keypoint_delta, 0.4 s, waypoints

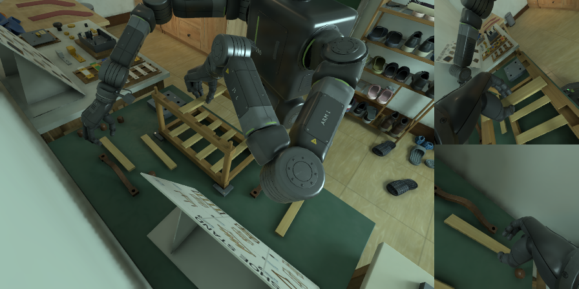R -351 585 522, 0 100 0, -68 0 -73, 36, tips 15 21 124, 24 72 125, 6 72 125, -10 40 66, -21 39 60. L -15 429 575, 1 100 2, 72 0 -70, 22, tips 15 -27 124, 23 -63 126, 7 -63 125, -10 -43 56, -22 -42 51. Base. Camera 635, 5 75 66, 100 -7 0

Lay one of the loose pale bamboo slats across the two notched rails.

R500511500504501502498501496t500500500m500501500r500500499l501500499 L500500500490501510511501489t500497500i500501500m500501500r500500500l500500500 B500500500
